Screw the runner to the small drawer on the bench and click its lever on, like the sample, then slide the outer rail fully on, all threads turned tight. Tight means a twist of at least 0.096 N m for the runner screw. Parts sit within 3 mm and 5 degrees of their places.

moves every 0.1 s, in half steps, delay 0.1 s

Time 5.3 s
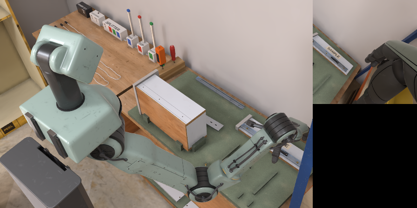C546 R579766445500600500566500575115t519487648i527625649m505626650r484626645e504772415

hold
B500500502
B500500508
B500500518
B500500527
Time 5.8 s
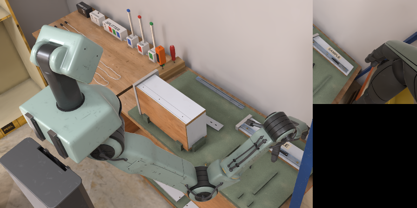C546 R578766449500600500565500576115t519487648i527625649m505626650r484626645e504772417

R499500504 B500500534
B500500540
R498500502 B500500547
B500500553
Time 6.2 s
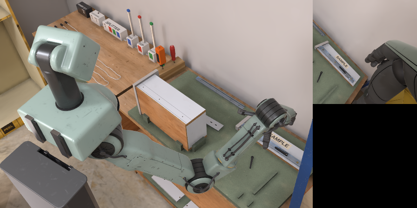C546 R570766467500600500555500584115t519487648i527625649m505626650r484626645e501772427

B500500558
R500500502 B500500561
B500500564
B500500566
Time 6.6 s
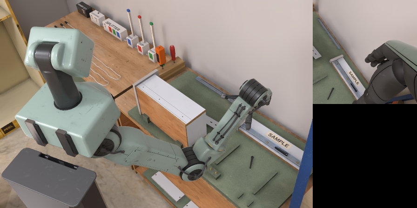C546 R555766493500600500538500592115t519487648i527625649m505626650r484626645e494772440

R498498500 B500500566
B500500564
B500500563
B500500560
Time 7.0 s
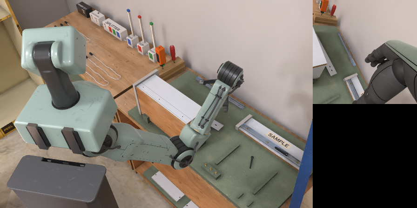C546 R533766517500600500519500598115t519487648i527625649m505626650r484626645e484772453

B500500556
B500500551
B500500545
R502500498 B500500538
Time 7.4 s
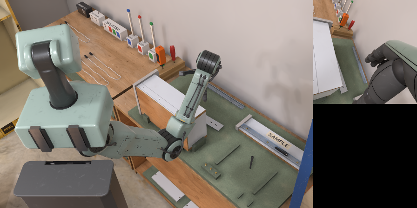C546 R512766532500600500503500600115t519487648i527625649m505626650r484626645e474772461

B500500531
B500500523
B500500514
R502500498 B500500506
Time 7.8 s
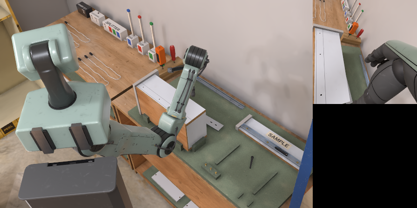C546 R502766538500600500496500600115t519487648i527625649m505626650r484626645e469772465

hold
B500500501
B500500503
B500500505
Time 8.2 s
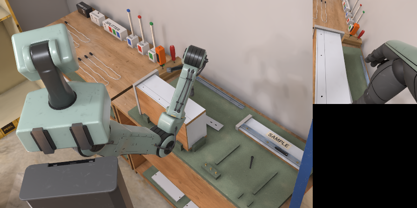C546 R502766538500600500495500600115t519487648i527625649m505626650r484626645e469772465

B500500507
B500500508
B500500510
B500500511
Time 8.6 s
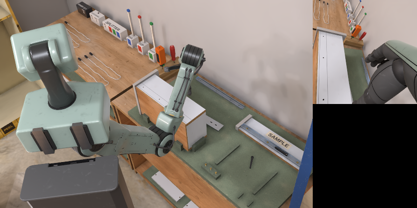C546 R498766541500600500493500600115t519487648i527625649m505626650r484626645e467772466

B500500512
B500500513
B500500514
B500500514
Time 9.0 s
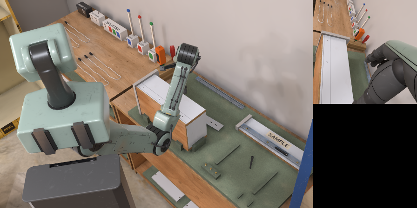C546 R493766543500600500489500599115t519487648i527625649m505626650r484626645e464772467

B500500515
B500500516
B500500517
B500500517
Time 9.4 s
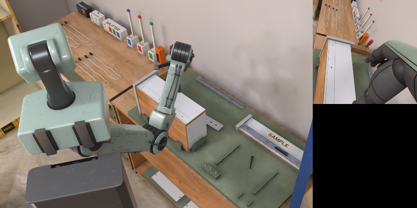C546 R484766546500600500484500599115t519487648i527625649m505626650r484626645e461772469

B500500517
B500500517
B500500518
B500500518
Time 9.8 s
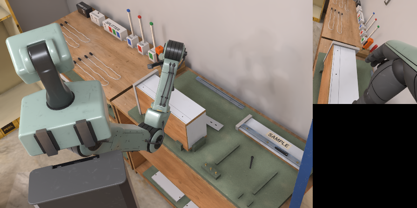C546 R477766549500600500479500598115t519487648i527625649m505626650r484626645e457772471

B500500517
B500500516
B500500516
B500500516
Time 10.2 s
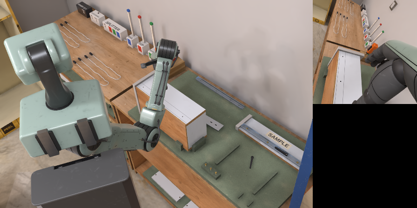C546 R470766551500600500474500597115t519487648i527625649m505626650r484626645e453772473

B500500515
B500500514
B500500512
B500500511
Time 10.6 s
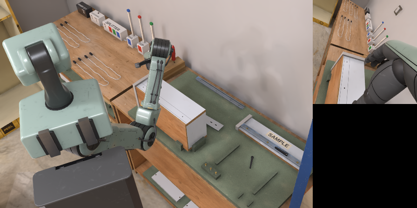C546 R463766553500600500470500595115t519487648i527625649m505626650r484626645e450772474

B500500510
B500500510
B500500508
B500500506
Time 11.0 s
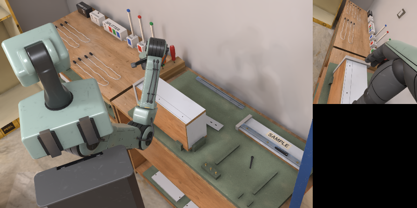C546 R458766554500600500467500594115t519487648i527625649m505626650r484626645e448772474

B500500505
B500500504
hold
hold
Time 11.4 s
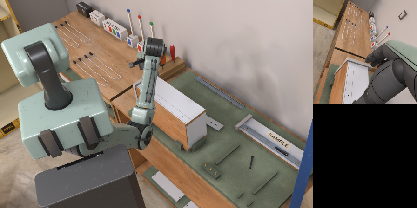C546 R456766555500600500466500594115t519487648i527625649m505626650r484626645e447772475

hold
hold
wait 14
B502500500
B509500500
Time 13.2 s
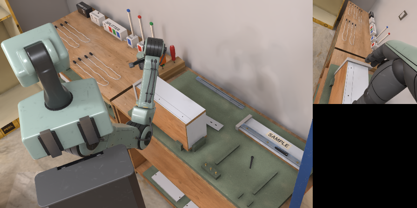C546 R457766555500600500466500594115t519487648i527625649m505626650r484626645e447772475

B520500499
B531500499
B541500499
B549500499
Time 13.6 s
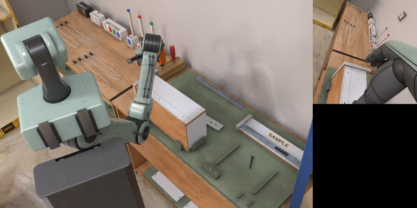C546 R453766566500600500466500594115t519487648i527625649m505626650r484626645e443772486

B554500499
B556500499
B555500498
B552500498
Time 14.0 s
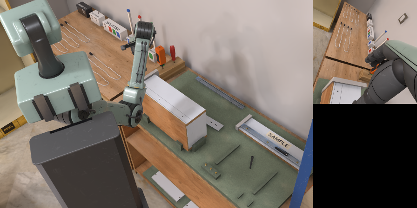C546 R445766589500600500467500594115t519487648i527625649m505626650r484626645e435772509

B546500499
B538500499
B528500499
B517500500
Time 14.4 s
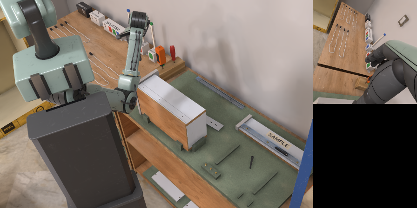C546 R440767606500600500467500594115t519487648i527625649m505626650r484626645e429772525

B506500499
B500500494
B499500484
B500500474
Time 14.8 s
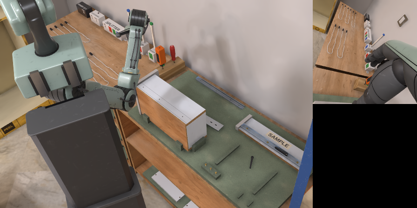C546 R443766606500600500469500595115t519487648i527625649m505626650r484626645e430772526

R502502502 B500500464
B500500457
R502500498 B500500450
R503498497 B500500444
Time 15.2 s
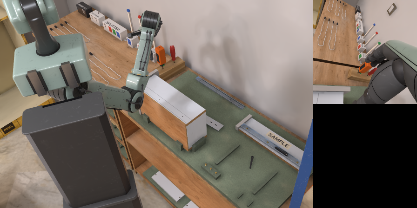C546 R462767600500600500481500598115t519487648i527625649m505626650r484626645e440772523

B500500439
B500500437
B500500436
R500500500 B500500437
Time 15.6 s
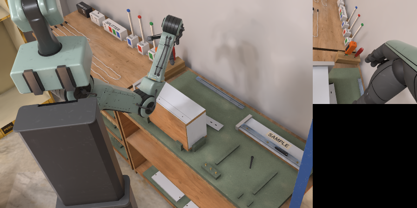C546 R491766587500600500500500600115t519487648i527625649m505626650r484626645e454772515

B500500440
B500500443
B500500448
B500500455
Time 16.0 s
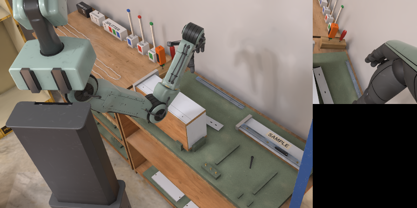C546 R516766568500600500520500598115t519487648i527625649m505626650r484626645e465772506

R498500502 B500500463
B500500471
B500500481
R498500502 B500500491
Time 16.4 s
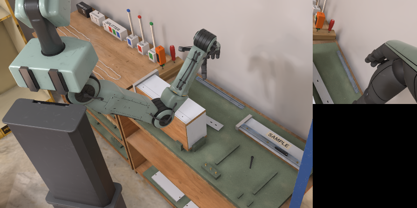C546 R524766560500600500527500596115t519487648i527625649m505626650r484626645e470772500

R497500503
hold
hold
hold
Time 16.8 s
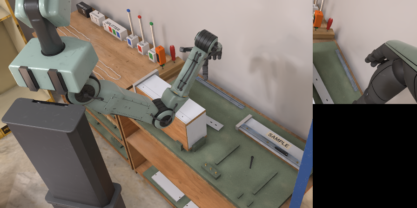C546 R524766560500600500527500596115t519487648i527625649m505626650r484626645e470772500

hold
hold
Ri498500500m500489500r500496501
Ri496500500m500459491r499473498
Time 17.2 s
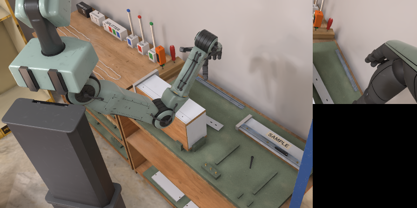C546 R524766560500600500527500596115t519487648i527625649m505623650r484625646e470772500

Ri494500499m501436465r501433476
Ri494500499m503446447r503432446
Ri497501500m501473458r503460441
Ri498501500m501494477r502490462
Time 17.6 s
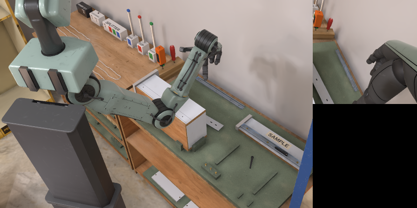C546 R524766559500600500527500596084t519487647i520626648m507554599r486549594e470772500

Rm501499491r500501488
Rm500499495r500500496
R501506504500502500500t500502501i500498501m500499498
R504520517500506500500t500506501i500495501
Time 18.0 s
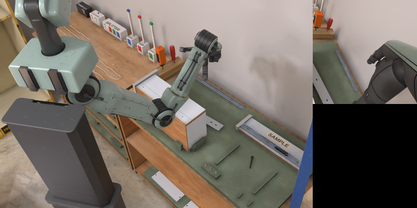C546 R524767560500600500528500596082t520487648i520625648m508552590r486548580e469772500

R506534530500508500500t500509501i500491501
R508542537502510498500t500511501i500491501
R509544541502512498500t500509500i500491499
R509544541500514498500t500506500i500491499
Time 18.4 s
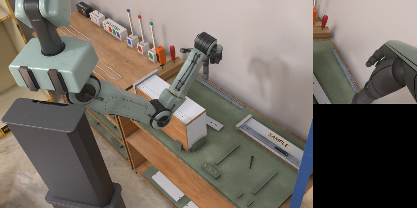C546 R526775568500600501535499594063t520500651i520611650m508552590r486548580e465774502

R510546539500514498500t500503498i500491500
R510546539502512498500t500503498i500491495
R510544539503512497500t500506500i500490490
R508544539503512497500t500508499i501491485
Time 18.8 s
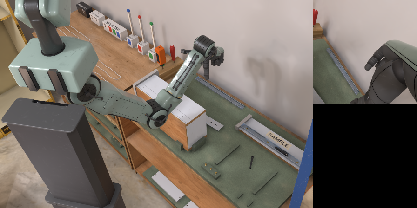C546 R529786576500600501544499590050t520505649i520597644m508552590r486548580e461775504

R507544541502512498500t500509495i502491486
R509546541502514498500t500510487i501496492
R510546539503514497500t502511482i501496497
R510546539503512497500t502509486i501497499
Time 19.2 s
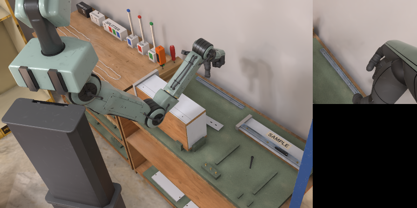C546 R531796585501600502552498585032t521520636i522589631m508552590r486548580e458776506

R510544539502512498500t500503498i500500499
R509544541502514498500t500507500i501491497m500500498r500501498
R509544541502514498500t500499498i500499500m501500500r500501500
R509544541502512498500t501501497m500500501r500500501
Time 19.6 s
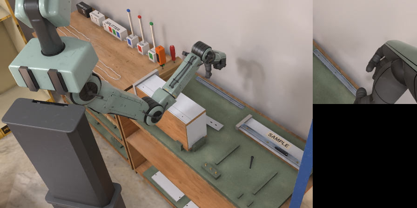C546 R533806594502600503560497580022t522526631i523582629m508552589r486549579e457775510

R510544539503512497500t501500498m500500501
R509544541503512497500t500505499i501494498m500500499r500500499
R509544541500514498500t500501499i500501500m499500500r500500499
R511544541502514498500i500502501m500500501
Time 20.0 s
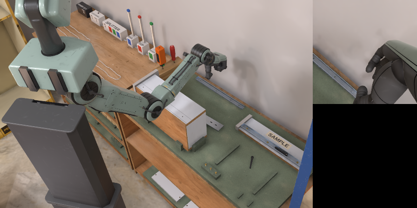C546 R535816602503600503568496574020t522528629i523582629m508552589r486549579e457772514

R509544541503512497500t500499500m500500501r500500501
R510544539503512497500
R510540539502512498500
R509538535502512498500
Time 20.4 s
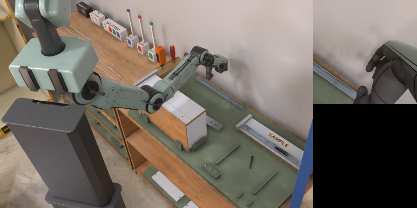C546 R537826611503600503574495567023t522527628i523586631m508552590r486549580e459767521

R508528528502510498500
R505514515
R501502504
R500498498500500498500
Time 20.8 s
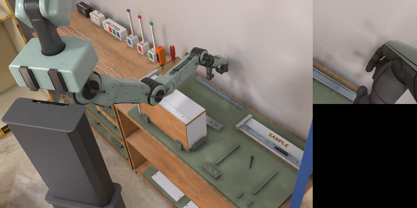C546 R538830615504600504577494564023t522527628i523586631m508552590r486549580e461763525

hold
R500502500
R500512500e500510500
R500524500e500526500
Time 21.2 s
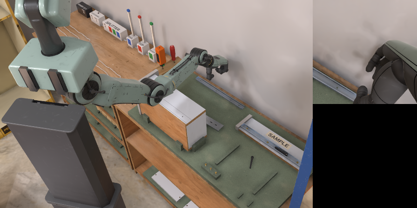C546 R539831615505600504577494564023t522527628i523586631m508552590r486549580e460764525

R500538500e500538500
R500548500e500540500
R500550500e502538502
R500544500e500538500
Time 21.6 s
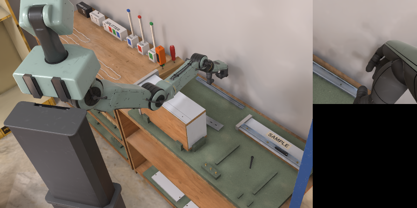C546 R538841615505600504577494564023t522527628i523586631m508552590r486549580e461773525

R500538500e500540500
R500536500e500542500
R500540500e500542500
R500540500e500542500
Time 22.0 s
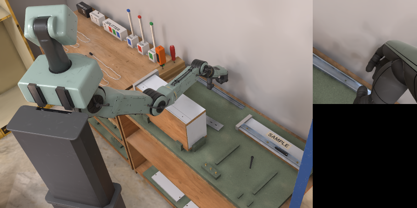C546 R539850615505600504577494564023t522527628i523586631m508552590r486549580e461782525

R500540500e500542500
R500534500e498542500
R500524500e498540498
hold
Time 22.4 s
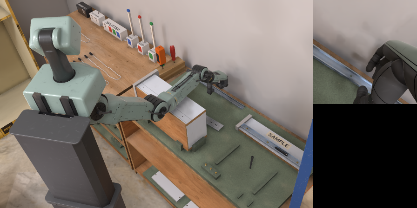C546 R539857615505600504577494564023t522527628i523586631m508552590r486549580e460791525

hold
hold
hold
hold
R508516508
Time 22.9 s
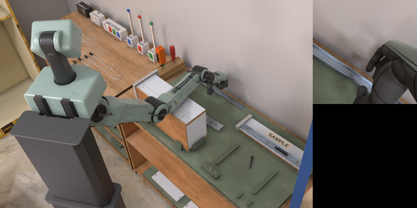C546 R539857615505600504577494564023t522527628i523586631m508552590r486549580e460791525

R515532516
R513534513
R508532508
R503528503
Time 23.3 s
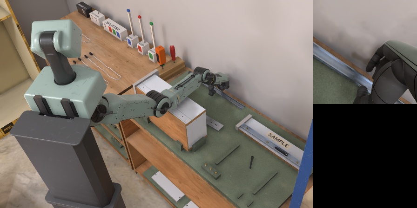C546 R541863617504600504577494564023t522527628i523586631m508552590r486549580e465783530

R502522500
R500514500
hold
hold
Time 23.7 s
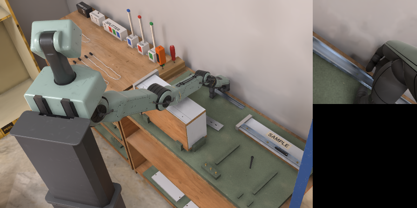C546 R542868618505600504577494564023t522527628i523586631m508552590r486549580e467779532

Rt500502500i500498500
Rt500505500i500495500
Ri500495500
Ri501495500
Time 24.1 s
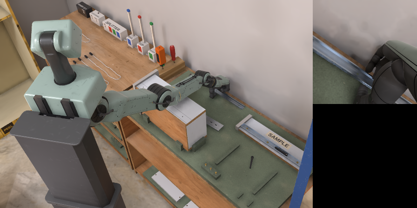C546 R541867618505600504577494564017t522531629i523582631m508552590r486549580e467779532

Ri500499500
Rt500501500
Rt500502500
Rt500503500
Rt500504500
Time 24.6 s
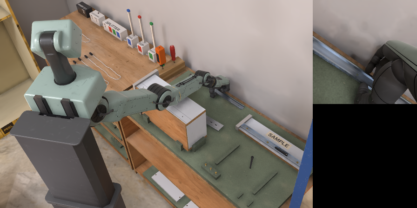C546 R541867618505600504577494564014t522534629i523581631m508552590r486549580e467779532

hold
hold
Rt500498500i500499500
Rt500501499i501495498m500500498r500500499
Rt501507497i502490496m500499496r500500496
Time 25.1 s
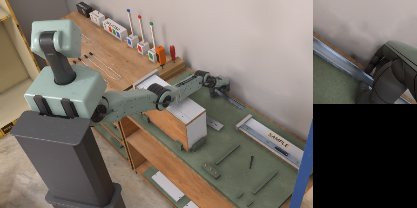C546 R541867618505600504577494564011t522536628i523579630m508552589r486549580e467779532

Rt501513495i502486494
Rt501511495i501490496m500500496r500500496
Rt501508497i501492497m500500496r500500497
Rt501504498i501495498m500500496r500500497
